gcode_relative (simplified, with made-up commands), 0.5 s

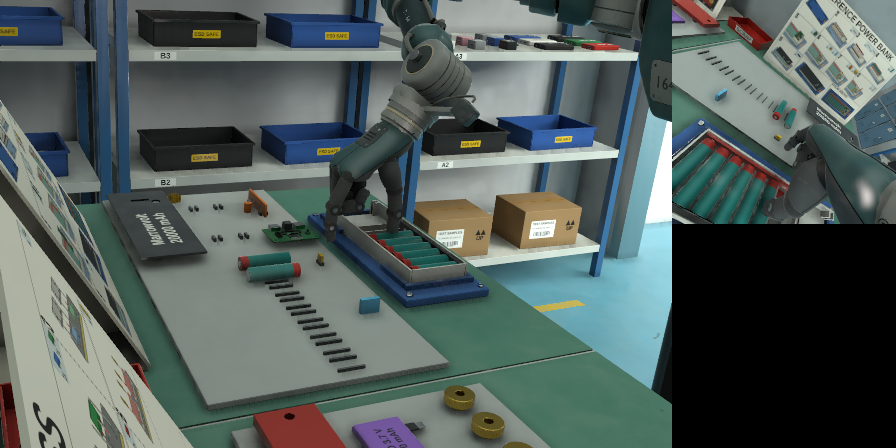R 506 -107 45, -2 1 -100, 100 0 -2, 52, tips 14 1 125, 15 92 125, 6 43 74, -10 40 66, -21 39 59. Base. Camera 987 770 419, -42 -84 -35, -90 42 7

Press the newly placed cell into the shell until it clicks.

G91 G1 X21.1 Y6.7 Z30.7 A0.0 B0.2 C-0.5 S49.2
M100 (thumb) -2.8 -3.5 -0.5
